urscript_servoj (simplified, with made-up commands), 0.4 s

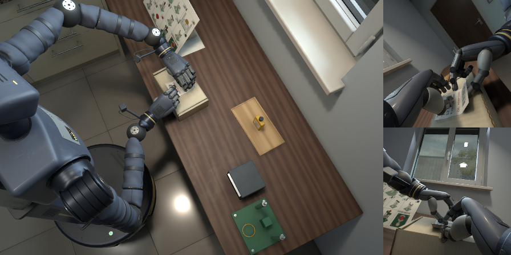R joints -1 13 -46 103 -84 -40 116, 510 -7 794, 80 35 -48, 58 -29 76, 8, tips 13 30 125, 16 61 125, 7 43 74, -10 41 66, -21 39 60. L joints 74 25 -107 66 -6 42 72, 557 -25 787, -1 -54 -84, 1 84 -54, 17, tips 15 -35 122, 21 -68 125, 4 -67 125, -13 -68 122, -27 -70 109. Torso joints 629. Camera 196 -475 1976, 21 24 -95, 75 -66 0
right: servoj([-0.0100, 0.2234, -0.7970, 1.7962, -1.4671, -0.7064, 2.0211])
right: rq_move(235)
right: set_thumb([0.013, 0.030, 0.125])
right: set_index([0.016, 0.061, 0.125])
right: set_middle([0.007, 0.043, 0.074])
right: set_ring([-0.010, 0.041, 0.066])
right: set_little([-0.021, 0.039, 0.060])
left: servoj([1.2934, 0.4328, -1.8686, 1.1541, -0.0990, 0.7384, 1.2507])
left: rq_move(209)
left: set_thumb([0.015, -0.035, 0.122])
left: set_index([0.021, -0.068, 0.125])
left: set_middle([0.004, -0.067, 0.125])
left: set_ring([-0.013, -0.068, 0.122])
left: set_little([-0.027, -0.070, 0.109])
set_torso([0.629])

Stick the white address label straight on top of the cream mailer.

right: servoj([-0.0176, 0.2240, -0.7982, 1.8099, -1.4599, -0.7072, 2.0090])
right: rq_move(203)
right: set_thumb([0.016, 0.020, 0.124])
right: set_index([0.015, 0.074, 0.125])
right: set_middle([0.007, 0.043, 0.075])
right: set_ring([-0.010, 0.040, 0.066])
right: set_little([-0.021, 0.039, 0.059])
left: servoj([1.2782, 0.4211, -1.8681, 1.1320, -0.0997, 0.7455, 1.2421])
left: rq_move(141)
left: set_thumb([0.015, -0.009, 0.126])
left: set_middle([0.004, -0.068, 0.125])
